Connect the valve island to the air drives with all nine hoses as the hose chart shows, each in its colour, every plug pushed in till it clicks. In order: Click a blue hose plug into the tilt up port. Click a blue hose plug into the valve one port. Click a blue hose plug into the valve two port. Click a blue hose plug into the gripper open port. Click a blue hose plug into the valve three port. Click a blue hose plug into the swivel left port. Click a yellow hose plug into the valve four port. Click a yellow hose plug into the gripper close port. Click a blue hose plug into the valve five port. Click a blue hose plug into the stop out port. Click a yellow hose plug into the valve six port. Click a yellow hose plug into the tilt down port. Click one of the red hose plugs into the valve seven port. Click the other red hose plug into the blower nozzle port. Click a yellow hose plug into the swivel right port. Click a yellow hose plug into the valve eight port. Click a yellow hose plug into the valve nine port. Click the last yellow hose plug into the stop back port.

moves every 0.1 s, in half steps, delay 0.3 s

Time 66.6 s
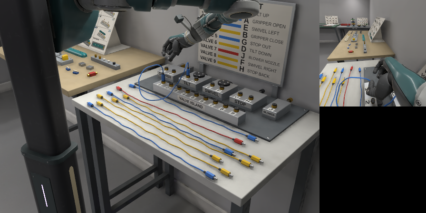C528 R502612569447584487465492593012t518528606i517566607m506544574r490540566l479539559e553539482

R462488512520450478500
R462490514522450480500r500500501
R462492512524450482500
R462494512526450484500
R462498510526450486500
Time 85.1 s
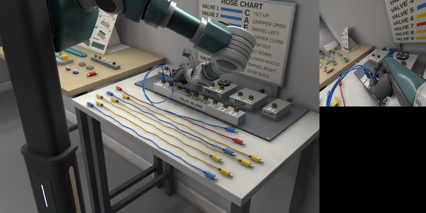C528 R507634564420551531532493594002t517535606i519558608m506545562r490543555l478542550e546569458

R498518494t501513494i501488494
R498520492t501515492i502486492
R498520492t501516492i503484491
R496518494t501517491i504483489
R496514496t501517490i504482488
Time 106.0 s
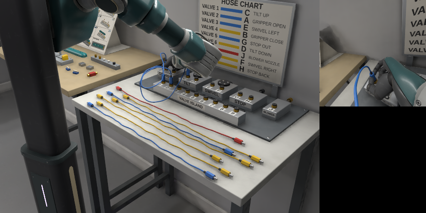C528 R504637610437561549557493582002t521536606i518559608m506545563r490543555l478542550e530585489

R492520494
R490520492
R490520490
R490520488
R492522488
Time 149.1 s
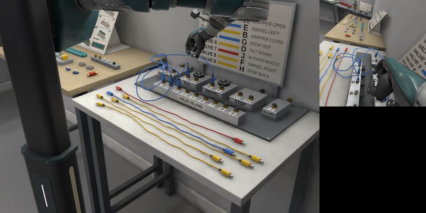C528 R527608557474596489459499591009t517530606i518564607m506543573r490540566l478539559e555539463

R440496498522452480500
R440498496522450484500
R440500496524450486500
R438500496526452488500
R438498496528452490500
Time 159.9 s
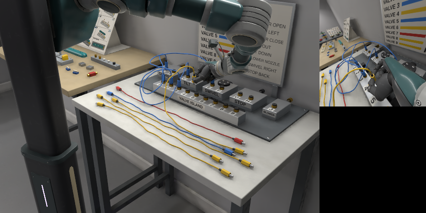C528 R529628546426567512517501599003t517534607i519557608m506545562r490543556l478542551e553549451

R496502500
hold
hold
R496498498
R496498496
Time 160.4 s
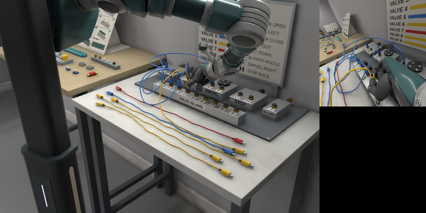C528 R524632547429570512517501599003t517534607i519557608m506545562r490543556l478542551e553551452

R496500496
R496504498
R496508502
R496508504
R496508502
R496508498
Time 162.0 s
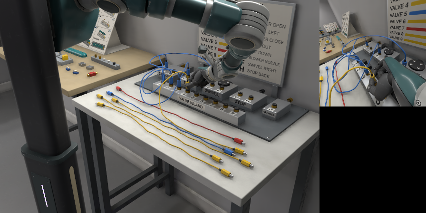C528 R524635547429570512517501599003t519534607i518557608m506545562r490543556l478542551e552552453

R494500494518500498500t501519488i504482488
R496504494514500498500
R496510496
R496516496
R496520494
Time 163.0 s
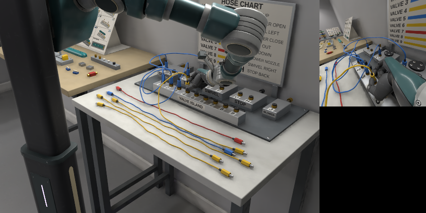C528 R524636546430569518517491598002t519535606i519558608m506545562r490543556l478542551e551556451

hold
hold
hold
R498510494
R500510494
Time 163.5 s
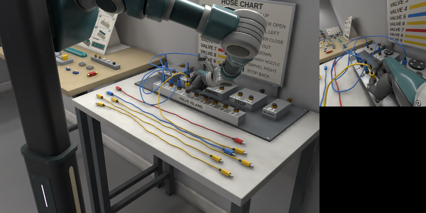C528 R524638546430569518517492598002t519535606i519558609m506545562r490543556l478542551e551557451

R498510496
R496510498t500517490i504481486
R494512496
R494512494
R494510490
R496512488
R496512490
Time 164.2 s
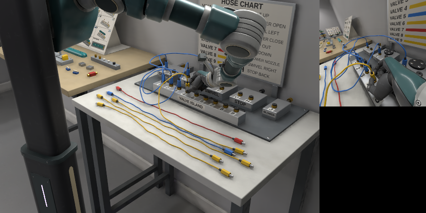C528 R524638546430569518517491598002t520535606i519558608m506545562r490543556l478542551e550557451

R496512492
R496512494
hold
Rt499517491
hold
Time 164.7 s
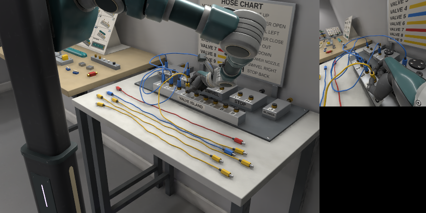C528 R524638546430569518517491598002t520535606i519559608m506545562r490543556l478542551e550557451

hold
R496516492
R496518492
R498520492
R500520494t500518489i503481488
R498520494
R496518492
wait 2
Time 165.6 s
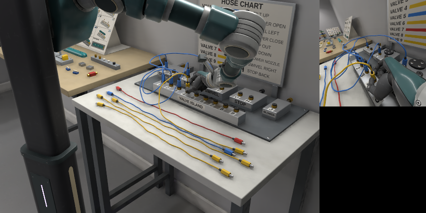C528 R524639547430569518517491598002t520535606i519559608m506545562r490543556l478542551e550558451

R496508492t499509495i500490495
R496502492t500500501i500499500
R496502492t500499500i500501500
R496502494t501498500i501501500
Rt500497500i500501499
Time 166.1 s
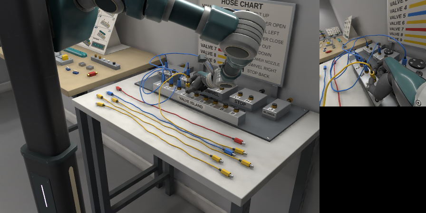C528 R524639546430569518517492598002t521535606i519559608m506545562r490543556l478542551e550558451

Rt500496500i500502500
Rt499494500i500506499m500499504r500498504l500498503
Rt498495500i499506499m500499506r500499504l500499503
Rt497497500i498505499r500498507l501498506
R504486498t497497500i498503500m500500506l501499503
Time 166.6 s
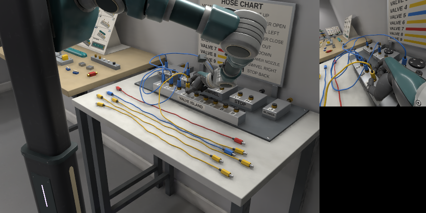C528 R524639546430569518517492598007t521532606i519562608m506545562r490543556l478542551e550557451

R512464494i499501501m500500506r500500503
R518440484m500499505r500500502l500500502
R522420472500504500500r500500502
R524412454500508500500t500499501
R526414438500510500500m500500501r500500502l500500502
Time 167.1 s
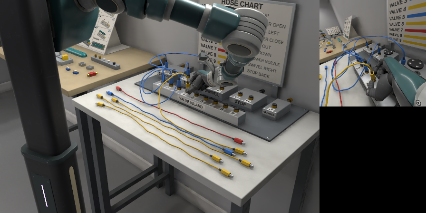C528 R525636545430569518517492598015t517527606i517569607m506544571r490541563l479540556e551555450

R533428422500512500500t500500501i500499499l501499502
R543450410500514502500t500505499i500495498m500500499r500500499l501499500
R549472402498516498500t500502500i500497500m499500500r500499500l501500500
R549486400496518488500t500504498i500497499m500500499
R543492404492518476500t501509497i501492497m500500497r500500498l500501498
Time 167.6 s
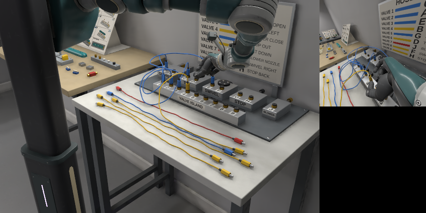C528 R533615532432570523524492597016t517525607i517569608m506543574r490541566l478539559e550536433

R533496412484516464500t500499500i500499500m500500501r500500501l500500501
R523498420478514454500t501502499i501495499m500500499r500501499l500500499
R517498428476514452500t500495502i499504502m500500502r500500502l500500501
R513498432476514452500t500498501l500500501
R511500436476512452500r500500501
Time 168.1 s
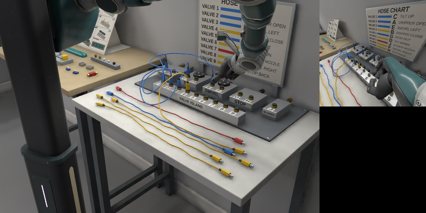C528 R546611506449582527539493592004t518533604i518561605m506543572r490540565l479540558e542516418

R509502436474512452500
R508502438472512454500e472478478
R506506440472512454500e482486488
R508514442472510454500
R510524442470510454500
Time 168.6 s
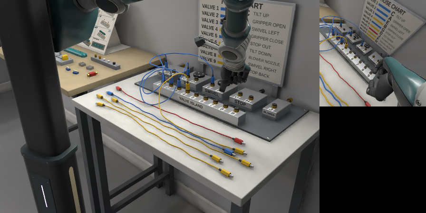C528 R552611486492599509547495588010t518529606i517565607m506543574r490540566l479539560e530504408

R510532444468510454500
R510546448468510454500
R508562452468510456500
R508574460470508462500
R508580466478506472500
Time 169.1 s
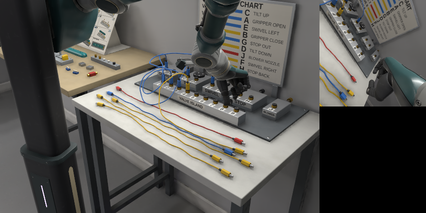C528 R556616469533592481555498584010t518529606i517565607m506543574r490540566l479539560e530506407

R506576474486504484500
R504562480
R502540486
hold
R498504500
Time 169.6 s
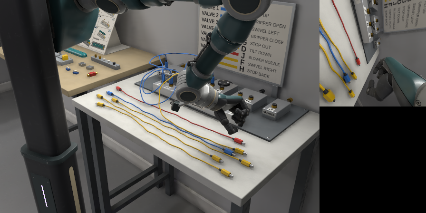C528 R559634457555573460559500581010t518529606i517565607m506543574r490540566l479539560e546528422

R496500502500500498500
hold
hold
hold
R508514494500504500500
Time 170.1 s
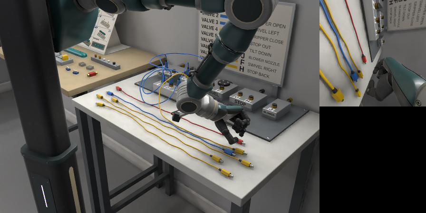C528 R560639456556572459560500580010t518529606i517565607m506543574r490540566l479539560e547532426

R516530488500508502500
R516540488500508502500
R512542490
R504536496498502500500
R498526498
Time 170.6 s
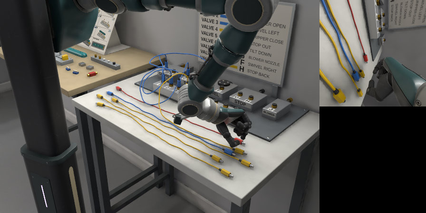C528 R561641455555572458561500579010t518529606i517565607m506543574r490540566l479539560e548534427

R494512504
R490504508
R486498510
R486498508
R486498508
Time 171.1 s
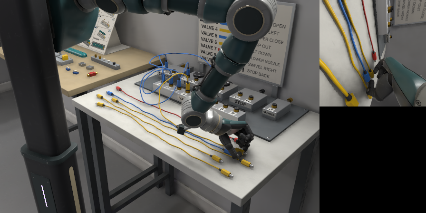C528 R563650453553572455564501577010t518529606i517565607m506543574r490540566l479539560e549540432

R488500508
R492500506
hold
hold
hold
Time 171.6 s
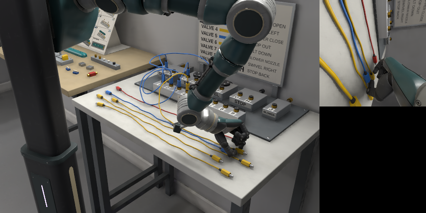C528 R560650455553572456563501577010t518529606i517565607m506543574r490540566l479539560e550542433

hold
R498506500
R498512500t500499501
R498512500
R498510500t500502501i500498501
R498508500t501504501i501496501
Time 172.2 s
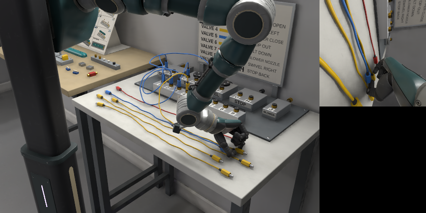C528 R560651456553572455563501577010t517529606i517565607m506543574r490540566l479539560e550542434

Ri500496501
R496506498t501504500i500496501
Ri500496501
Ri500495500
Rt501502500
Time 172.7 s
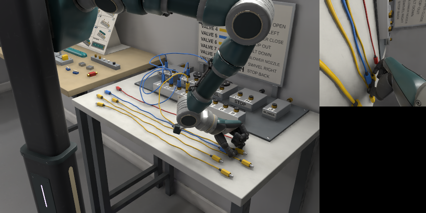C528 R560651456554572456564500577006t516532606i518563607m506543574r490540566l479539560e550543434

R494506496t501501500i501495500
Rt501501499i500496499
Rt502509495i502490495m500500498r500500497l500500498
Rt502516491i503484491m500500497
Rt503517491i504483491m500500497r500500497l501500497
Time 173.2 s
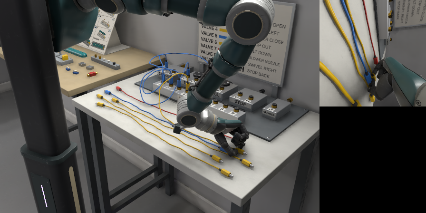C528 R560651456554572456564500577003t517534606i518561608m506543574r490540566l479539560e550543434

Ri503484491m500500497r500500497
Rt503516490i502484491m500500497r500500497l501501498
Rm500500497r500500497l500500498
Rm500500497r500500497l500500498
hold
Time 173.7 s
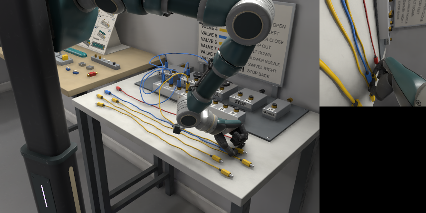C528 R560651456554572456564500577001t516535606i518560607m506543570r490540562l479539556e550543434

Rt503517490i503483491m500500497r500501497l500501498
R494502498
R494480500
R496450500502500502500m500501498r499501498l500501498
R498418506510500510500t502516490i503485491
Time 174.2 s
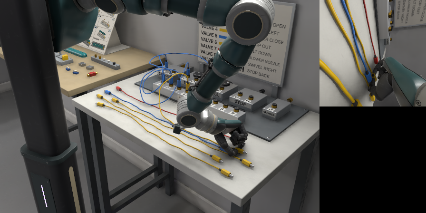C528 R560651456554572456564500577001t517536606i518560607m506543565r491541558l479540553e550543434

R496400512518500522500t501512493i502489494
R494390516526496534500t501509495i502491496m500501499r500501499l500501499
R492388518532494542500t501511494i502490495r500502499
R492392520534492544500t501513493i502488494
R492398522534490546500t501514491i502486492r500501500
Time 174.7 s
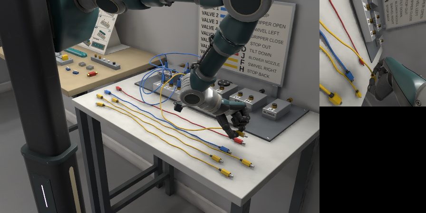C528 R559634458545581463564501577002t518535607i518559607m506544563r490542556l478542551e545527422

R490408528534490548500t502516490i502485491
R486420534532492548500t502518489i503483490
R480434544532492548500
R476448552530492550500i502483489
R472464558530492550500
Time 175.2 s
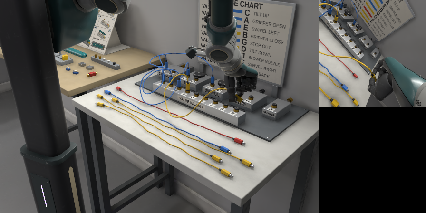C528 R556608465509599493557500582002t518535607i519559608m506545562r490543555l478542551e522494405

R468478562528490550500t503517490i502485490
R467490564528490548500t503515491i502486491
R465498566526490548500t503513492i503488493
R461500574526488550500t502512493i502489494
R457502582524486548500t501508495i499492495
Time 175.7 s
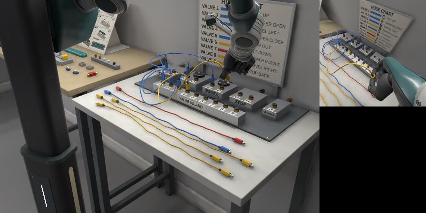C528 R547597481465592519550501587002t517535607i518559608m506545562r490543555l478542551e521492406

R451504594518486538500
R449506602510484528500t502509496i501492496
R453506610504484514500
R461508614502484504500
R471506618502484500500t502511494i502491495
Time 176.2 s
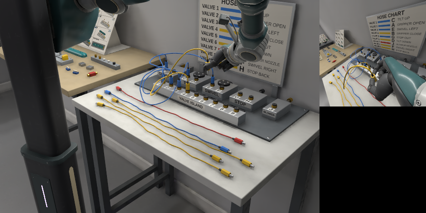C528 R535597504430565529538500592002t518535606i518558608m506545562r490543555l478542551e536508413

R481506618500484498500t502513493i502489494
R489506620500486498500t502515492i502487492
R493508622500486498500t502516491i502485491e523600586
R493508622500486498500t502518489i502484489e519582604
R491506622500486498500t503518489i501483489e511568612
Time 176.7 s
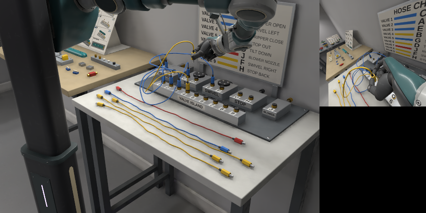C528 R527599534423561518523500597002t518535607i519558608m506545562r490543555l478542551e549529429

R491506620500488498500
R491508618500488498500
R491514616500490498500
R489526612500490498500
R487548602502490498500
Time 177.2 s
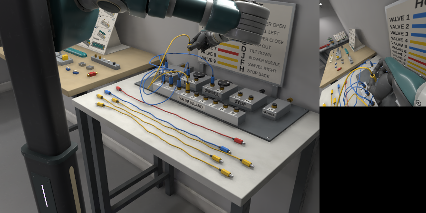C528 R526601567421561508510500600002t519535607i518558608m506545562r490543555l478542551e553552457

R485566590502492498500
R487576568
R488576548
R490564528
R492546518t501519488
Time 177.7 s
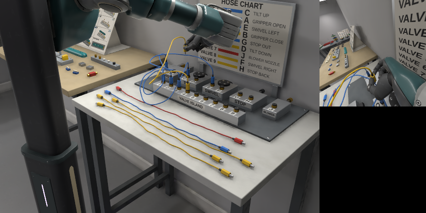C528 R523613595421561500500500600002t519535607i518558608m506545562r490543555l478542551e544563491

R496526508
Rt501518489i504484490
Rt501516490i503486491
Rt500511494i502490495
Rt500509495i502491496
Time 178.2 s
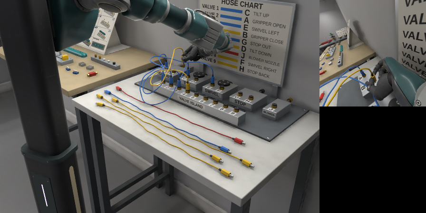C528 R522627601421561501501500600002t519535607i518558608m506545562r490543555l478542551e533570506

hold
R496498498
hold
R496498496
hold
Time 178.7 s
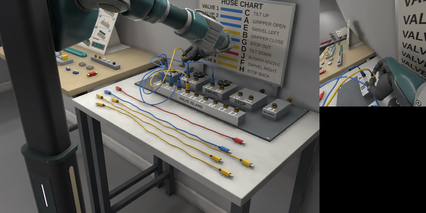C528 R522627601421561501501500600002t518535607i519559608m506545562r490543555l478542551e533570505

hold
hold
R502498502
R508498504
R512496506
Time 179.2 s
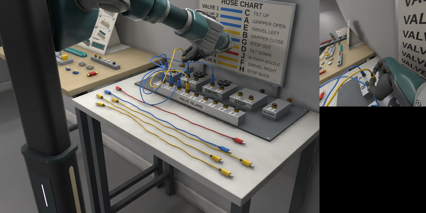C528 R522627601421561501501500600002t518535607i519559608m506545562r490543555l478542551e533570505

R512496506
hold
hold
hold
hold
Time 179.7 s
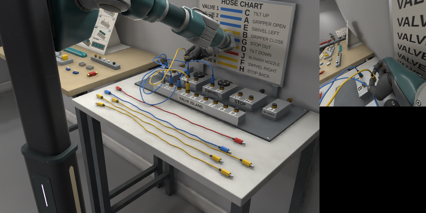C528 R525627603421561501501500600002t518535607i519559608m506545562r490543555l478542551e530569509

hold
R482500492500500498500
R468504484500500496500
R464506480500500496500
R464504480500500496500
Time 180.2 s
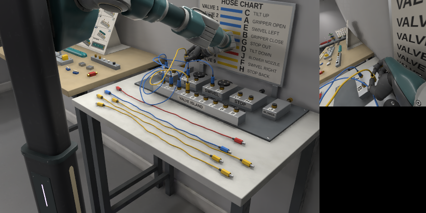C528 R525627602421561501501500600002t518535607i519559608m506545562r490543555l478542551e530569510

R462504482500500496500
R466506484502500496500
R476514488
R484524492
R494526506
